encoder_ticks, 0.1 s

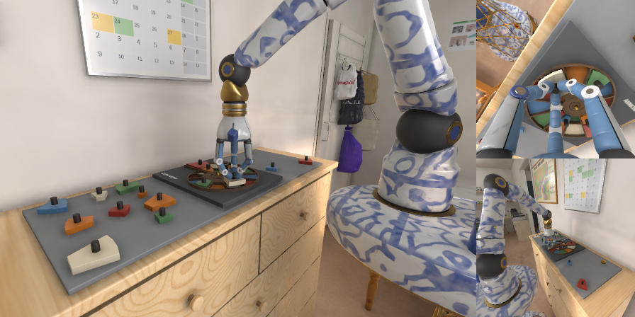R joints -62 26 -38 109 20 52 4, 423 222 63, 0 0 -100, 98 18 0, 7, tips 0 -11 146, 10 6 146, -10 6 146. Torso joints 536. Base. Camera 26 662 266, 63 -73 -27, -75 -66 2
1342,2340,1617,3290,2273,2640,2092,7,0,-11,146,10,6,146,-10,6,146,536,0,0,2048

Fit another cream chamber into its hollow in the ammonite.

1334,2342,1613,3296,2271,2629,2108,0,0,-4,142,1,1,141,0,-1,140,536,0,0,2048
